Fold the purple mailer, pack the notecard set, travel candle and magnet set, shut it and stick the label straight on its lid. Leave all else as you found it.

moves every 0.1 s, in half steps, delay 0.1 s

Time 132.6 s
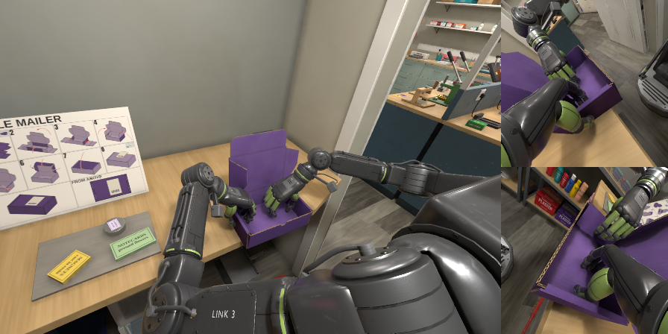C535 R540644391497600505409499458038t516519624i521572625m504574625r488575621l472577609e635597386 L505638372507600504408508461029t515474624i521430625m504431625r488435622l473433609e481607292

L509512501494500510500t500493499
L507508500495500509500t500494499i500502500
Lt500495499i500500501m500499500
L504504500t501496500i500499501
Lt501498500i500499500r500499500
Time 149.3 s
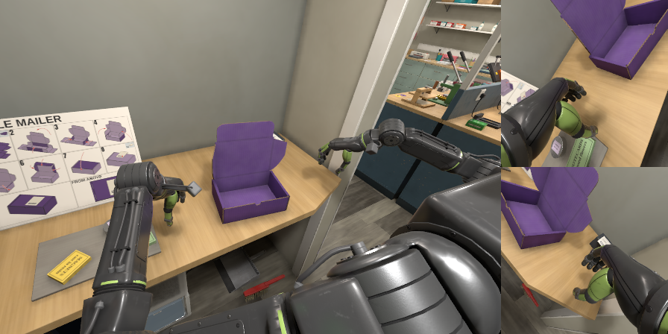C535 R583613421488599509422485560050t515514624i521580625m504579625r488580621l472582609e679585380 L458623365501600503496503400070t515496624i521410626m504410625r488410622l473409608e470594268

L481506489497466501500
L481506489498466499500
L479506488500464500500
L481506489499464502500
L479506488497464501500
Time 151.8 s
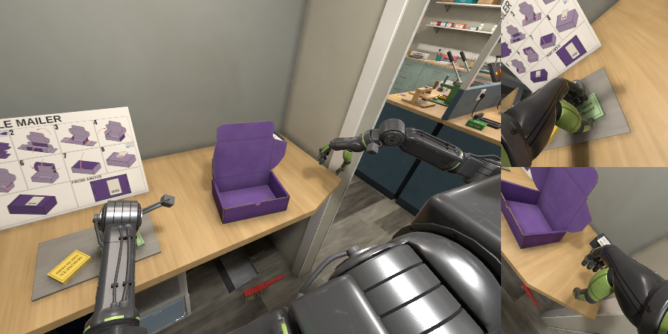C535 R583613421488599509422485560050t515514624i521580625m504579625r488580621l472582609e679585380 L430639351498600502565503424038t515479624i521425625m504427625r488426622l472424609e473598260

Lt500503501i500501500m500497501
Lt500505501i500500501
Lt500507501i500498501
L503508495t500520501i500484501m500486501r500488500l500488500
L503496495t500520500i500477500m500476500r500487500l501487500
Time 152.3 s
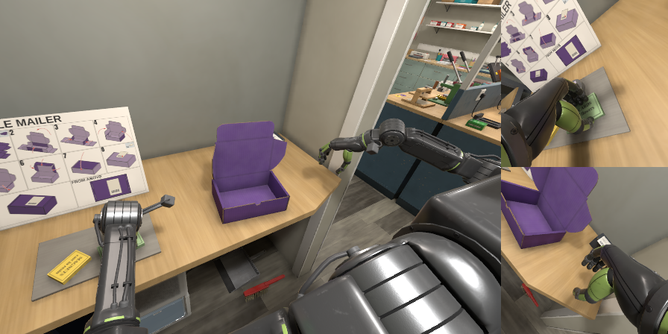C535 R583612421488599509422485560050t515514624i521580625m504579625r488580621l472582609e679585380 L430639351498600502565503424036t515479624i521429625m504429625r488426622l472424609e473598260

L498486496t500513500i500475500m500476500r500487499
L493478496498502499500t500503500m500483499
L486478492t500499500i500501500m500500499l500498499
L478486489500502500500i500507500m500507500r500499500l499497499
L482490492l500498500
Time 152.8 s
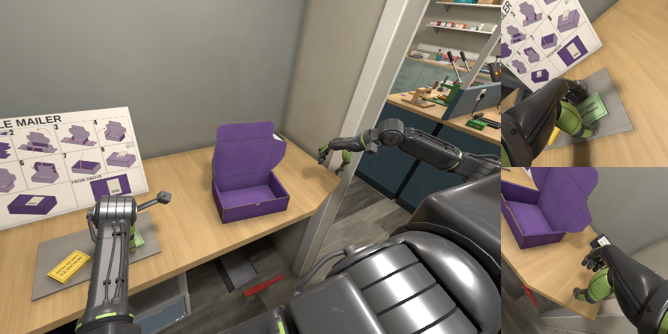C535 R582613421488599509422485560050t515514624i521580625m504579625r488580621l472582609e679585380 L428637350499600500564501424078t515496625i521404625m504403625r488410621l473411609e472596260

L493494496m500504501l500501500
Ll500501500
Ll500499500
Ll499496499
hold
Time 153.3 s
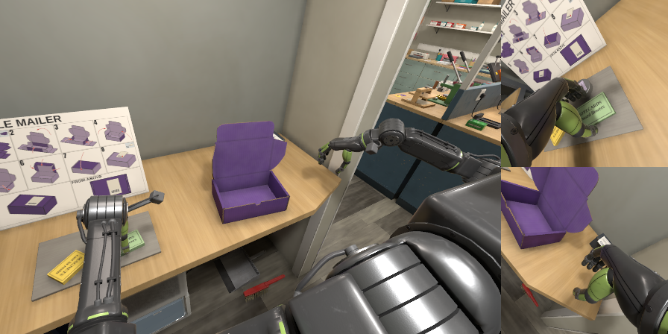C535 R583613421488599509422485560050t515514624i521580625m504579625r488580621l472582609e679585380 L426636349499600500564501423070t515496625i521410625m504410625r488410621l473412610e471595260

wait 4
L504496498
hold
L501496498
L501496498
hold
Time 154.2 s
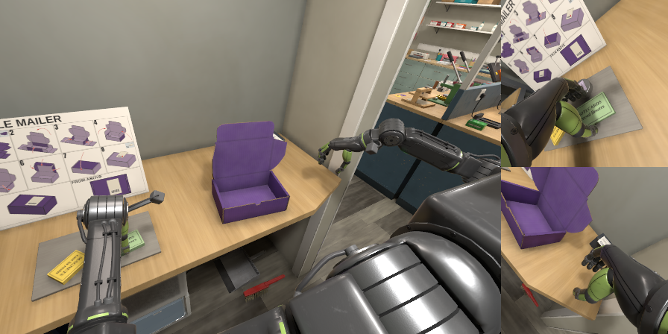C535 R583612421488599509422485560050t515514624i521580625m504579625r488580621l472582609e679585380 L426636349499600500564501423070t515496625i521410625m504411625r488410621l473409608e471595260

L500512500
L497534501
L498534499
hold
L503500499
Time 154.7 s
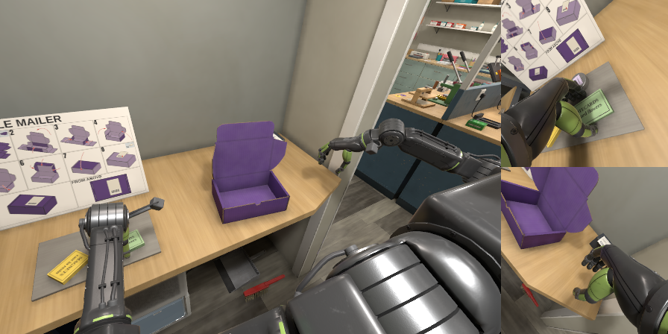C535 R583613421488599509422485560050t515514624i521580625m504579625r488580621l472582609e679585380 L425641349500600500564501423070t515496625i521411625m504411625r488410621l473409608e473597261

hold
hold
Lt500489500i500513501m500512500r500512500l500512501
hold
Lt500489500i500512500m500512500r500512500l500511500
Lt500501500i500500499m500500499r500505500l500503499
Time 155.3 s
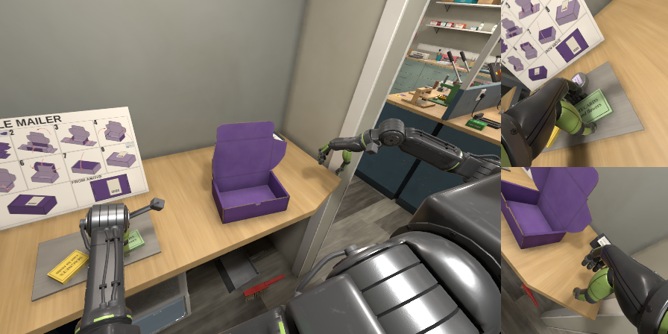C535 R583613421488599509422485560050t515514624i521580625m504579625r488580621l472582609e679585380 L425641349499600500564501423055t515489625i521420626m504420626r488420622l473420610e473597261

Lt501491499i500503499m500500499r500501500
Lt501481498i500506499m500502499r500501500
Lt501476497i500510499m500505499
Lt500479497m500506499
Lt500478497i500513499m500509499r500503499l500503500
hold
Lt500478496
hold
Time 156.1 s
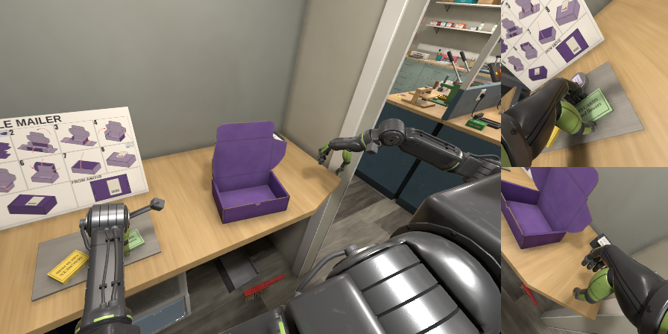C535 R583613421488599509422485560050t515514624i521580625m504579625r488580621l472582609e679585380 L425641349499600500564501423053t516488625i521420626m504420625r487421621l473425609e473597261

hold
hold
L511458504500504500500
L525422513500506500500
L553426529499512502500
L578456544500518500500
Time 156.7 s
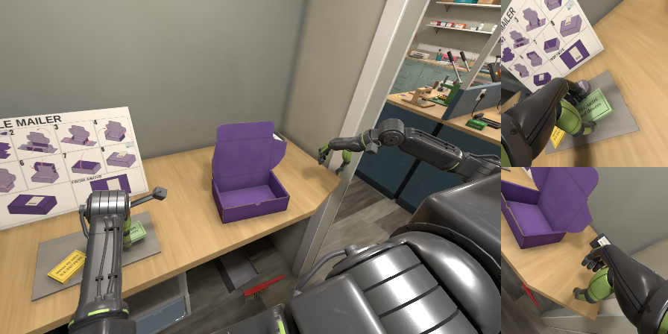C535 R582612421488599509422485560050t515514624i521580625m504579625r488580621l472582609e679585380 L429631351499600500562501421053t515488624i521420626m504420626r487422621l473425609e471594261

L589470553500522500500
L589474553500522500500
L590474551500522500500
L590472551500522500500
L592474550501520498500
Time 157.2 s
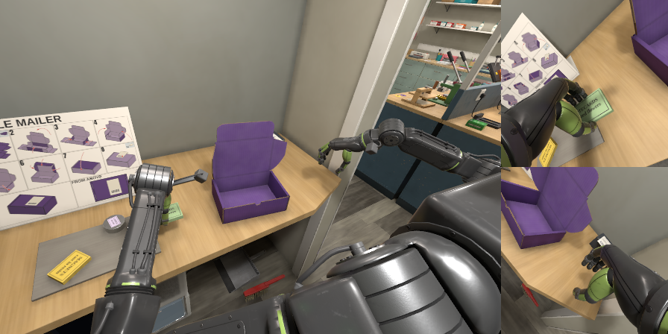C535 R583613421488599509422485560050t515514624i521580625m504579625r488580621l472582609e679585380 L453624365499600500544501410053t515488624i521420626m504420626r487422621l473425609e471596269

L594480549501516498500t499478496i499513498
L596486545500510500500
L597490541500504500500
L600494539
L599496538
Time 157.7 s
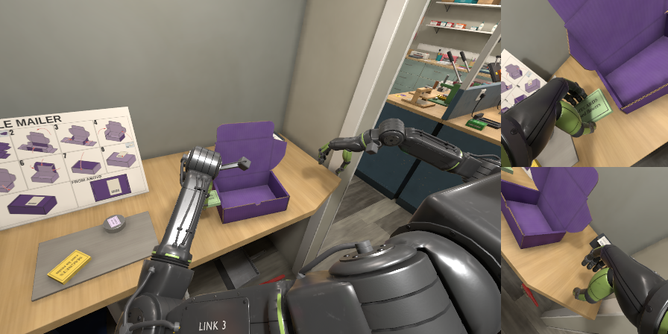C535 R583613421488599509422485560050t515514624i521580625m504579625r488580621l472582609e679585380 L478621378499600500535500406053t514488624i521420625m504420626r487422621l473425609e475602284

L598496539
L597498544
L594498549
L587500556
L583502563
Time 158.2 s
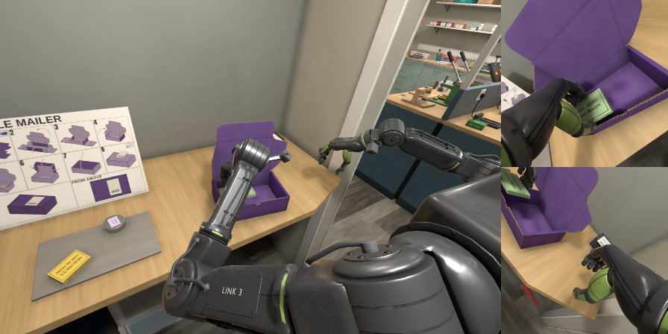C535 R583613421488599509422485560050t515514624i521580625m504579625r488580621l472582609e679585380 L504621390499600500535500406053t514488624i521420625m504420626r487422621l473425609e486607303

L580506566t502477497m501509498
L568524561
L554546550
L531572530
L508588510
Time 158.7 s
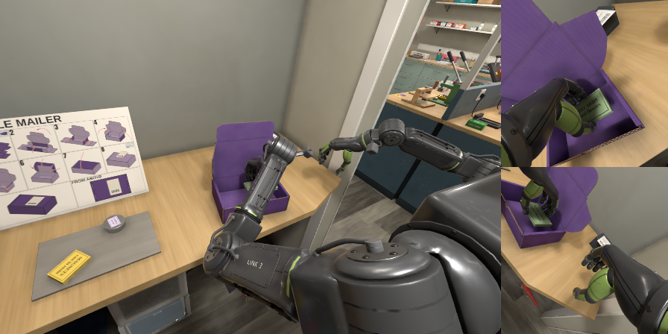C535 R583613421488599509422485560050t515514624i521580625m504579625r488580621l472582609e679585380 L523629407499600500535500406053t515488624i521420625m504420626r487422621l473425609e500609319

L497580498
L495552497e500512484
L498526496
hold
hold
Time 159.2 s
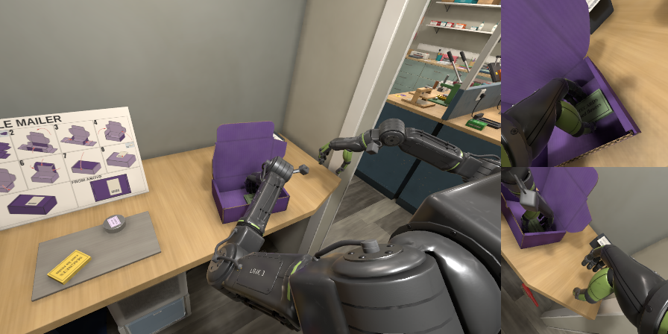C535 R583612421488599509422485560050t515514624i521580625m504579625r488580621l472582609e679585380 L523643408499600500535501406053t515488624i521421625m504421625r487422621l473425609e503613316

hold
Lt501482498i500509499m500506498r500501501
Lt500494500i500503500m500502500r500501500
Lt500501500i500499500m500499500r500499500l500499500
Lt500503500i500497500m500497500r500497500l500496500
Lt500504500i500495500m500495500r500495500l500494500
Lt500512500i500486500m500486500r500486500l500481498
Lt500510500i500488500m500488500r500486500l500484498
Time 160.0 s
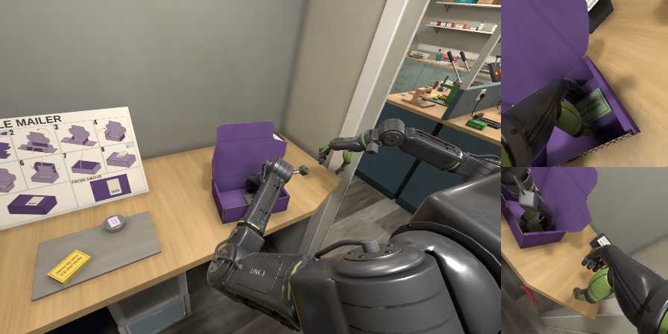C535 R583613421488599509422485560050t515514624i521580625m504579625r488580621l472582609e679585380 L523644408499600500535500406061t515493625i521416626m504417625r487418621l473419609e503614315

Lt500506500m500490500r500491500l500490498
Li500499500m500495500
Lt500499500
L498490499
L499452497
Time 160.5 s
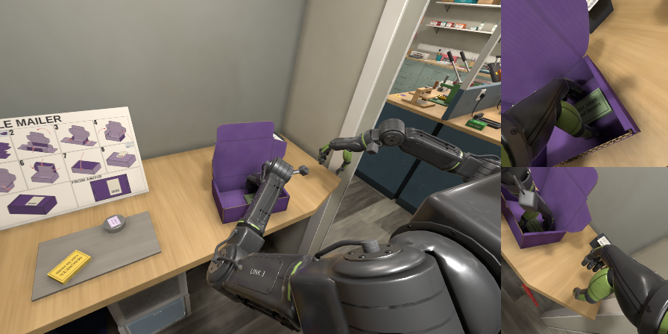C535 R583613421488599509422485560050t515514624i521580625m504579625r488580621l472582609e679585380 L523644407499600500535500406080t515500625i521406626m504404625r487406621l473405607e503614315

L499410495m500502500
L488398481
L475412464m500503500
L449442444
L430476430
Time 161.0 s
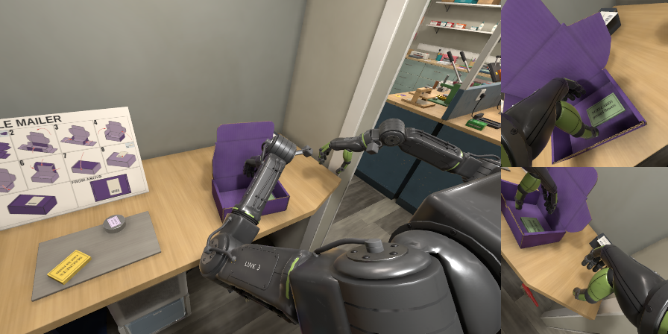C535 R583613421488599509422485560050t515514624i521580625m504579625r488580621l472582609e680585380 L519623403499600501535501406079t515500625i521406626m504406625r487406621l473405607e499609318

L418492423e437496426
L413494427
L408494436
L406496447
L405498453
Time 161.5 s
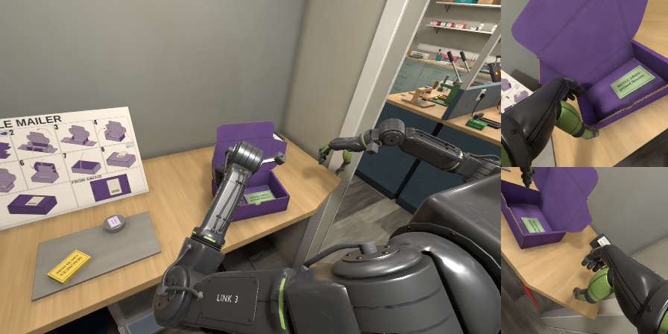C535 R583612421488599509422485560050t515514624i521580625m504579625r488580621l472582609e679585380 L496621384499600500535501406078t515500625i521406626m504407625r487406621l473405607e483607299

L399500454
L398500456
L399500459
L397502467500496500500
L396504476500492500500
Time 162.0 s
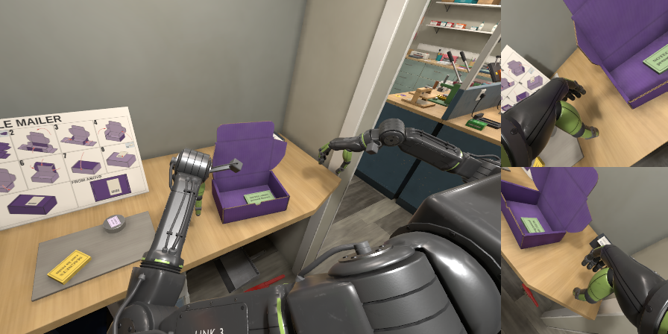C535 R583612421488599509422485560050t515514624i521580625m504579625r488580621l472582609e679585380 L468621373499600500535500406078t515500625i521406626m504407625r487406621l473405607e474600280

L394506486500490500500
L394510491499488502500
L395510493501486503500
L395510493502486501500
L396514492500488500500
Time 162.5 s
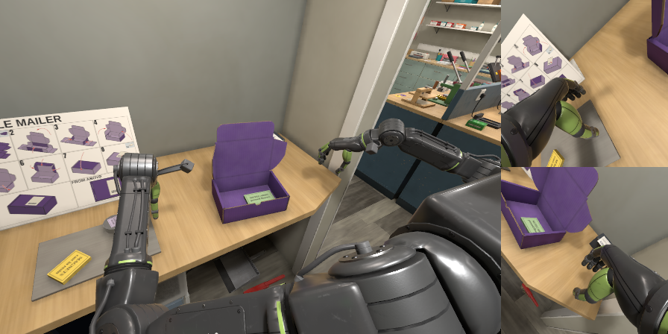C535 R583613421488599509422485560050t515514624i521580625m504579625r488580621l472582609e679585380 L438624370500600500545500411078t515500625i521406626m504407625r487406621l473405607e470596278

L398520488499490502500
L405534481501494503500
L418542474
L451530480
L486508492
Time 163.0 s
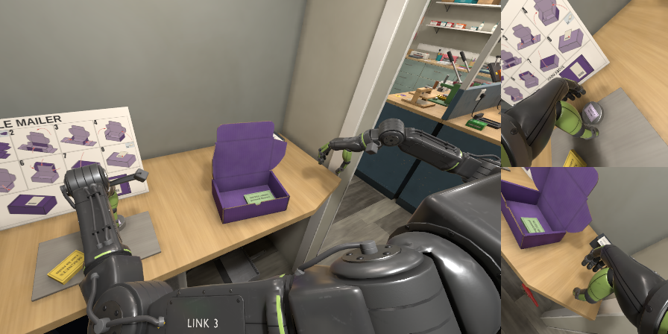C535 R583613421488599509422485560050t515514624i521580625m504579625r488580621l472582609e679585380 L413632366500600500551500414078t515500625i521406626m504407625r487406621l473405607e470593284

hold
hold
hold
hold
L499532502t500490500i500511500m500512500r500513500l500508502
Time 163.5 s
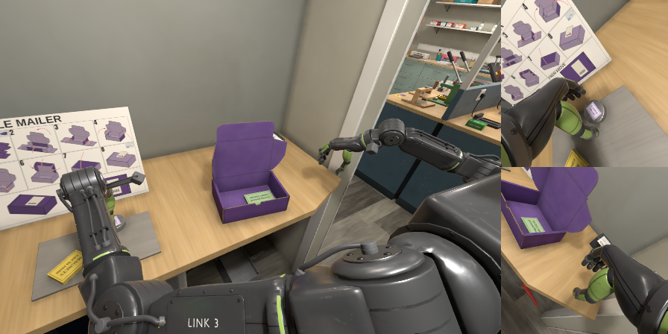C535 R583613421488599509422485560050t515514624i521580625m504579625r488580621l472582609e679585380 L412633366499600500551501414078t515500625i521406626m504407625r487406621l473405607e470593285

L496562502
L497548501t500490500i500510500m500512500r500512500l500515501
Lt500491500i500510500m500511500r500507500l500512500
Lt500491500i500510500m500505500r500505500l500505500
Lt500501500i500500499m500505500r500505500l499503500
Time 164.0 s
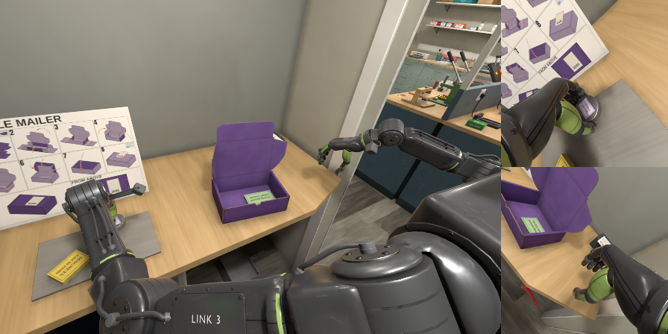C535 R582613421488599509422485560050t515514624i521580625m504579625r488580621l472582609e679585380 L411642366499600500550501414052t515488625i521420626m504423626r487422621l473422609e471595287

Lt501494499i500502499m500501499r500504500
Lt502485498i500506499m500503499l500503500
Lt502477497i500511499m500504499
Lt501480497m500505499
Lt501479496i499515498m500509498r500504500l500503500
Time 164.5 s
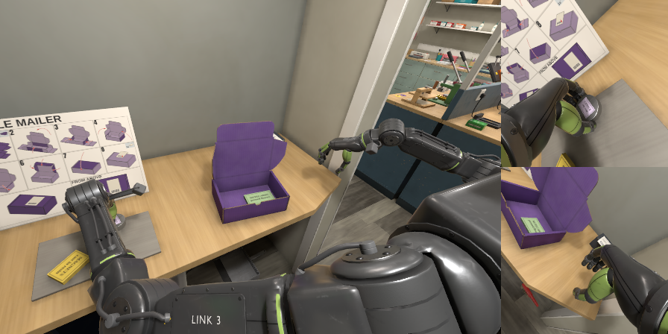C535 R583613421488599509422485560050t515514624i521580625m504579625r488580621l472582609e679585380 L411642366499600500551501414049t515486624i521420625m504423626r487426621l473425609e471595287

Lt501479496i499516498l500504500
Ll500503500
hold
L509476501
L518438501500502500500
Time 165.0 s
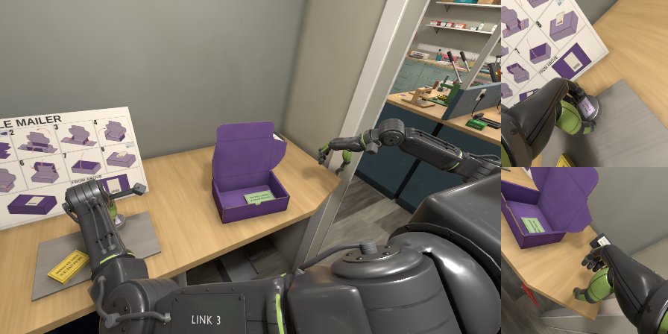C535 R583613421488599509422485560050t515514624i521580625m504579625r488580621l472582609e679585380 L411641366499600500551501414048t515486624i521421625m504424626r487430621l473428609e471595287

L543424502500508500500
L577444508500514500500
L599468510500518500500
L605476511500520500500
L607478512498520499500
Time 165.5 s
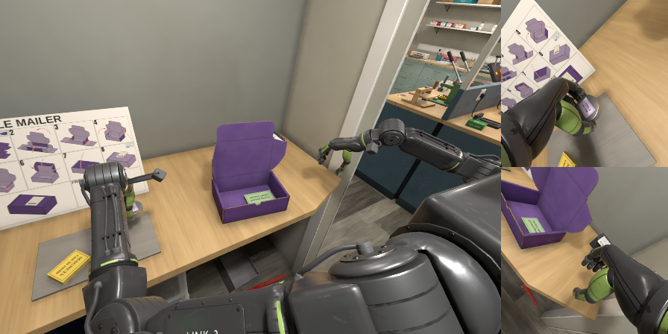C535 R583612421488599509422485560050t515514624i521580625m504579625r488580621l472582609e679585380 L428628368498600501541501409048t515486624i521421625m504424626r487430621l473428609e470595280

L604480513499518497500
L604478513499518497500
L604478513498520499500
L603480515500518500500
L603484519501514498500
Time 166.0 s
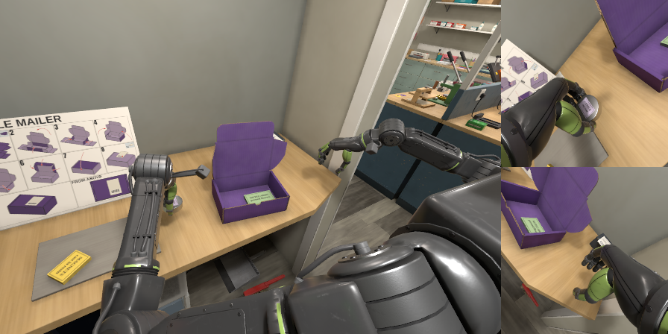C535 R583613421488599509422485560050t515514624i521580625m504579625r488580621l472582609e679585380 L456623372498600500524500403048t515486624i521421625m504424626r487430621l473428609e471597276

L601488525499510497500
L599490533
L598494539
L598496539
L591496547t500478496
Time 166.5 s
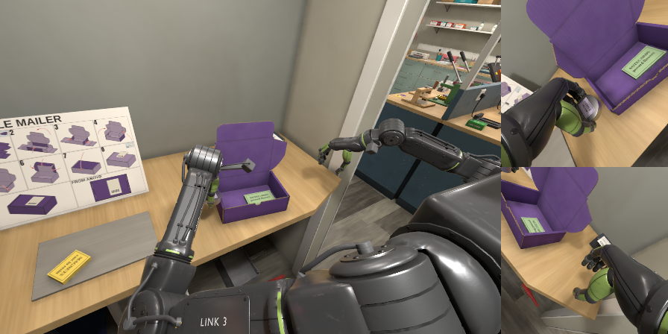C535 R583613421488599509422485560050t515514624i521580625m504579625r488580621l472582609e679585380 L484621380500600500518500402048t515486624i521421625m504424626r487430621l473428609e476602286

L581498560
L558514567
L535538567
L516562551
L505584524
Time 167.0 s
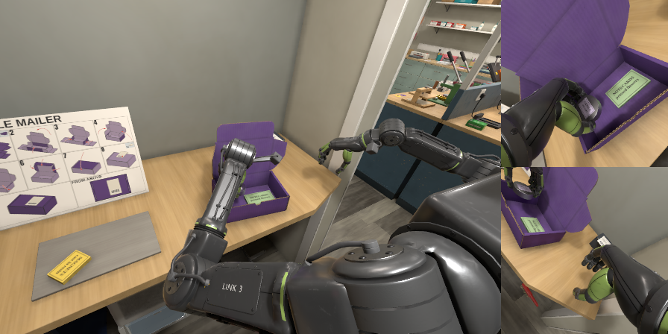C535 R583613421488599509422485560050t515514624i521580625m504579625r488580621l472582609e679585380 L500627397500600499518499402048t514486624i521421626m504424626r487430621l473428609e485606304

L498586503
L496564495
L498538496
hold
hold
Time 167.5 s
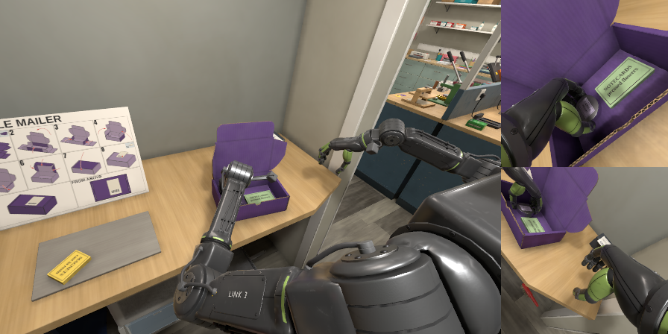C535 R583612421488599509422485560050t515514624i521580625m504579625r488580621l472582609e679585380 L500644399500600499518500402048t514486624i521421626m504424626r487430621l473428609e490612302

L499498497
hold
Lt501489499i500507499m500504499
Lt499500500i500501500m500501500
Lt500502500i500498500m500498500r500498500l500498500
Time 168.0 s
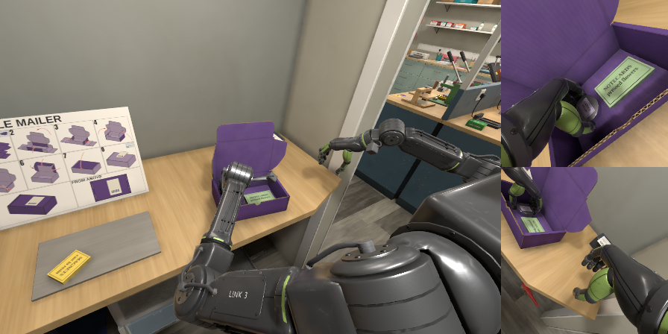C535 R583613421488599509422485560050t515514624i521580625m504579625r488580621l472582609e679585380 L500644399500600500518500402049t514487624i521421625m504424626r487430621l473428609e490612302

Lt500504500i500496500m500496500r500495500l500495500
Lt501509500i500489500m500488500r500484500l500486500
Lt501509500i500490500m500487500r500483500l500482499
Lt501505500i500495500m500491500r500487500l500487499
Lm500496500r500494500
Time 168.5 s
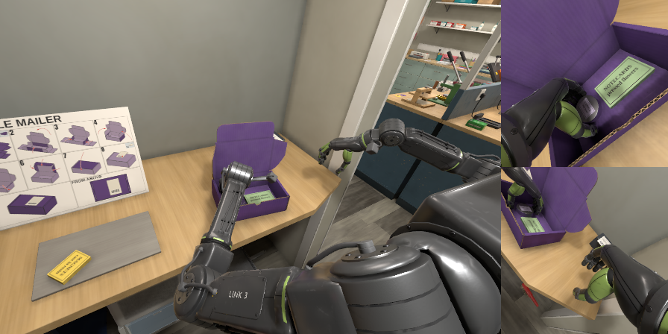C535 R583613421488599509422485560050t515514624i521580625m504579625r488580621l472582609e679585380 L500644399500600500518500402071t514496624i521410626m504412626r487414622l473411609e490612302

hold
Lt500499500m500500499
L501474498
L502434497m500501500
L500406488
L501402475500496500500
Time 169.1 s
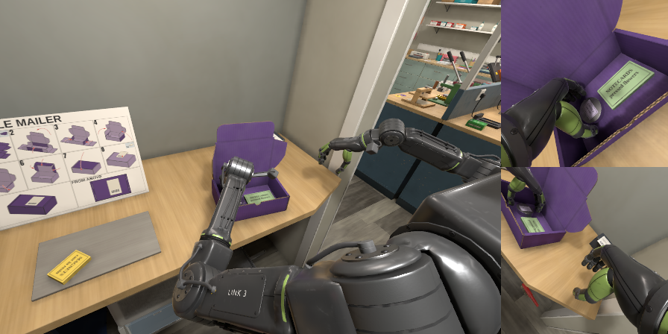C535 R583613421488599509422485560050t515514624i521580625m504579625r488580621l472582609e679585380 L500637399500600500518500402070t515496624i521410626m504410625r487410622l473409608e489610303

L494422452500492500500e472476488
L480454428500486500500
L456482421500480500500
L430494433500478500500
L411498447498478499500
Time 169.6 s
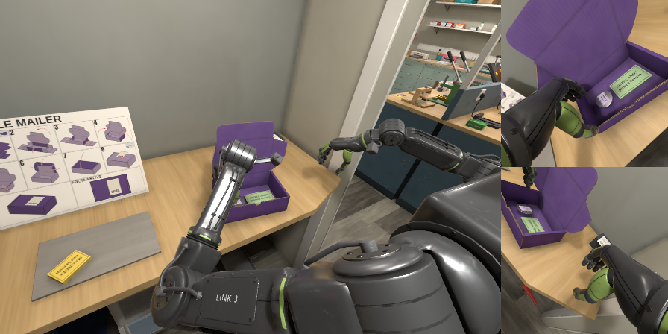C535 R583613421488599509422485560050t515514624i521580625m504579625r488580621l472582609e680585380 L495621385499600501528501404070t515496624i521410626m504411625r487410622l473409608e482606296

L406500454498478499500
L407502457500478500500
L408500455500476500500
L412502452500476500500
L413504451499474502500
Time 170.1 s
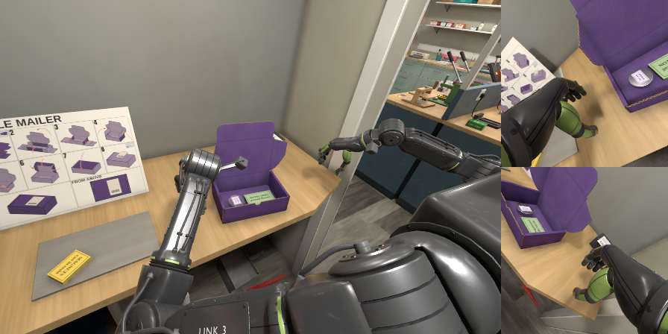C535 R583613421488599509422485560050t515514624i521580625m504579625r488580621l472582609e679585380 L470621373500600500548500412070t515496624i521410626m504411625r487410622l473409608e475602281

L413506446499470502500
L414508445500468500500
L417508444500468500500
L417508444499468502500
L415508443501468503500
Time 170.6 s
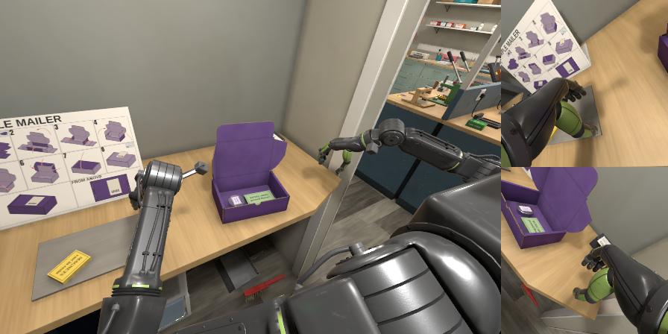C535 R583613421488599509422485560050t515514624i521580625m504579625r488580621l472582609e679585380 L447623359500600500570500428070t515496624i521410626m504411625r487410622l473409608e472598268

L416508446502468501500
L417508444500468500500
L419506445499468502500
L416510446499470502500
L418516449500476500500
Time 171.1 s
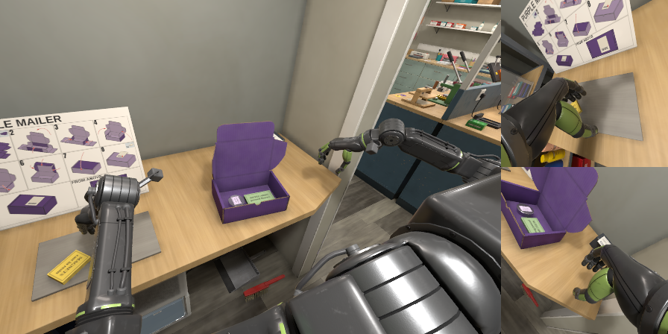C535 R583612421488599509422485560050t515514624i521580625m504579625r488580621l472582609e679585380 L423626344499600500588501453070t515496624i521410626m504411625r487410622l473409608e471595262

L418526454500482500500
L420538462
L439536473501498503500
L474516489
hold
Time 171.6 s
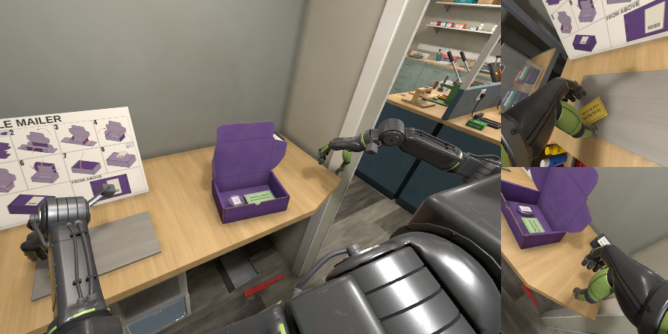C535 R582612421488599509422485560050t515514624i521580625m504579625r488580621l472582609e679585380 L401634333500600501594500465070t515496624i521410626m504411625r487410622l473409608e471594263

L504496500499500502500
hold
hold
L503524499500502500500t500488500i500511500m500512500r500512500l500513501
L505546499500504500500
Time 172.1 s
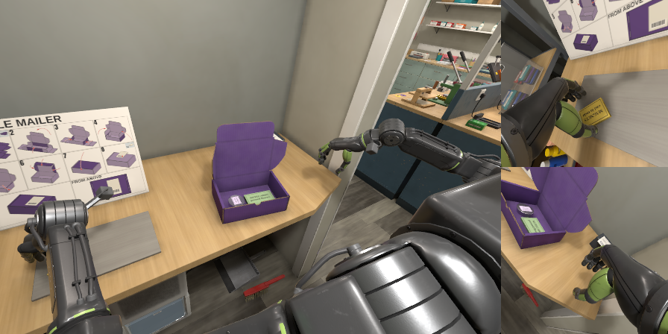C535 R583613421488599509422485560050t515514624i521580625m504579625r488580621l472582609e679585380 L400634333499600500594501465070t515496624i521410626m504411625r487410622l473409608e471594264

L505536499t500489500i500510500m500512500r500512500l500511500e505508499
Lt500490500i500512500m500511500r500511500l500508499
Lt500501500i500501500m500501500r500505500l500503500
Lt500493499i500502499m500501499r500501500
Lt501482497i500504498m500501498r500501499
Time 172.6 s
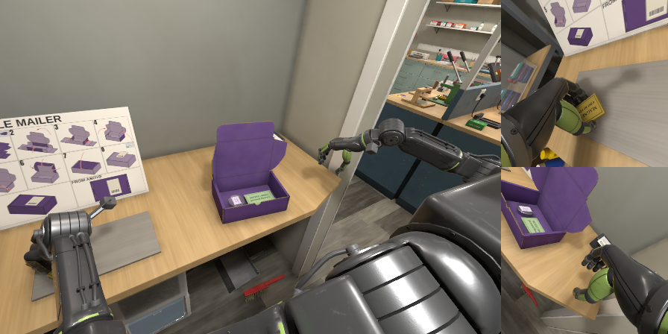C535 R583612421488599509422485560050t515514624i521580625m504579625r488580621l472582609e679585380 L401641333499600500593501464047t515486625i521424626m504425626r487426622l473426609e472596263

Lt501477495i500509498m500504498r501502499
Lt501480496
Lt500479496i499513499m501509499l500503500
Li499513498
hold
